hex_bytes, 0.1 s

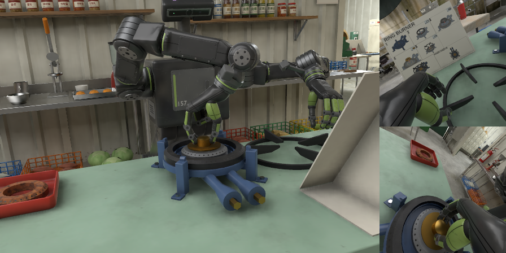R 22 233 780, 1 100 -1, -94 1 33, 25, tips 14 25 124, 24 65 125, 6 64 125, -10 42 57, -22 42 51. L 368 250 930, -16 97 -21, -31 15 94, 32, tips 15 -23 124, 21 -71 125, 4 -70 125, -12 -71 121, -27 -73 110. Base. Camera 325, -1 25 97, 100 5 0

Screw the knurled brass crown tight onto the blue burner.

800800800801803AC1E62800800800800800800800800800800800800800800800800800800800800800AA8800800800800800800800800800800800800800800800800800800
